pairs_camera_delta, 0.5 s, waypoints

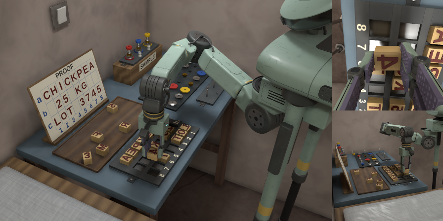R -42 132 1143, -3 81 59, -93 -24 29, 35. Base. Camera 852, 2 -82 -58

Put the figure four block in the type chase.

position x=+15 y=+26 z=+14 rotation rx=-0.6 ry=+4.3 rz=+2.4 grip=-6 | base forward=+0 left=+0 turn_left=+0.0
